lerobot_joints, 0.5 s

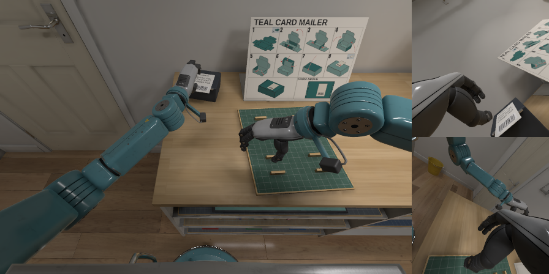R joints 69 60 -71 132 70 -57 8, 388 -141 133, 0 0 -100, 47 88 0, 66, tips 15 6 124, 21 87 126, 4 87 125. L joints 43 11 -46 82 -38 -32 68, 681 34 145, 76 -18 -62, -60 14 -78, 30, tips 15 -24 124, 21 -69 125, 4 -69 126. Torso joints 294. Base. Head 0 54. Camera 146 0 539, 58 0 -81, 0 -100 0
{"right_j1.pos": 68.6, "right_j2.pos": 60.2, "right_j3.pos": -71.3, "right_j4.pos": 131.9, "right_j5.pos": 69.7, "right_j6.pos": -57.3, "right_j7.pos": 8.3, "right_grip.pos": 69, "right_thumb_x.pos": 14.7, "right_thumb_y.pos": 6.3, "right_thumb_z.pos": 124.3, "right_index_x.pos": 20.8, "right_index_y.pos": 87.0, "right_index_z.pos": 125.8, "right_middle_x.pos": 4.4, "right_middle_y.pos": 87.3, "right_middle_z.pos": 125.2, "left_j1.pos": 43.3, "left_j2.pos": 11.0, "left_j3.pos": -46.2, "left_j4.pos": 81.9, "left_j5.pos": -38.3, "left_j6.pos": -32.0, "left_j7.pos": 68.2, "left_grip.pos": 31, "left_thumb_x.pos": 14.9, "left_thumb_y.pos": -24.2, "left_thumb_z.pos": 124.5, "left_index_x.pos": 21.2, "left_index_y.pos": -69.1, "left_index_z.pos": 125.0, "left_middle_x.pos": 4.2, "left_middle_y.pos": -69.0, "left_middle_z.pos": 125.5, "t1.pos": 293.8, "forward.pos": 0.0, "left.pos": 0.0, "turn_left.pos": 0.0, "pan.pos": 0.0, "tilt.pos": 54.4}

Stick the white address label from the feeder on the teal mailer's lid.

{"right_j1.pos": 68.6, "right_j2.pos": 60.3, "right_j3.pos": -71.3, "right_j4.pos": 131.9, "right_j5.pos": 69.7, "right_j6.pos": -57.2, "right_j7.pos": 8.2, "right_grip.pos": 69, "right_thumb_x.pos": 14.1, "right_thumb_y.pos": 6.6, "right_thumb_z.pos": 124.1, "right_index_x.pos": 20.8, "right_index_y.pos": 87.0, "right_index_z.pos": 125.8, "right_middle_x.pos": 4.5, "right_middle_y.pos": 86.9, "right_middle_z.pos": 125.3, "left_j1.pos": 44.9, "left_j2.pos": 5.6, "left_j3.pos": -43.3, "left_j4.pos": 71.6, "left_j5.pos": -46.2, "left_j6.pos": -26.6, "left_j7.pos": 73.0, "left_grip.pos": 32, "left_thumb_x.pos": 15.0, "left_thumb_y.pos": -23.8, "left_thumb_z.pos": 124.5, "left_index_x.pos": 21.2, "left_index_y.pos": -69.5, "left_index_z.pos": 125.1, "left_middle_x.pos": 4.2, "left_middle_y.pos": -69.0, "left_middle_z.pos": 125.6, "t1.pos": 293.8, "forward.pos": 0.0, "left.pos": -0.2, "turn_left.pos": 0.0, "pan.pos": 0.0, "tilt.pos": 54.4}
